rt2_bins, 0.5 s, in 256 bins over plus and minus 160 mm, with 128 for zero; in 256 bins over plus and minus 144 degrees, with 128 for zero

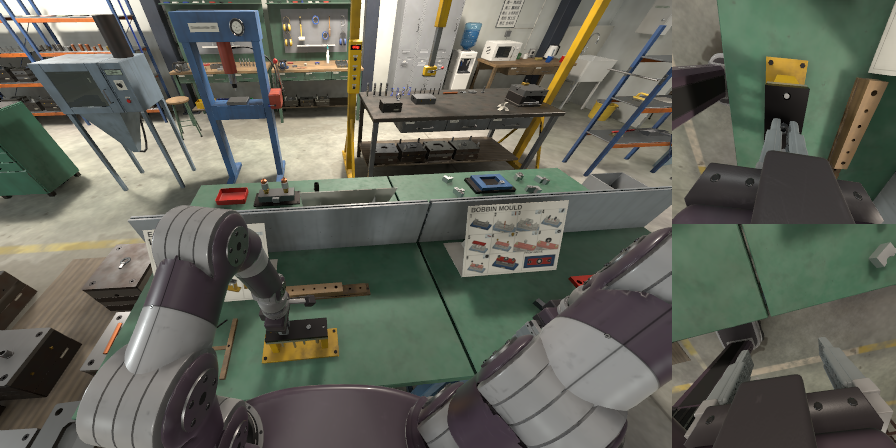R 238 -500 258, 0 0 -100, 0 -100 0, 94. L 327 146 152, 1 0 -100, 100 -3 1, 12. Base. Camera 23 -3 861, 72 -1 -69, -2 -100 0

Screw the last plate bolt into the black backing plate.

0 128 128 128 128 128 128 0 128 128 128 129 128 72 255 128 128 128
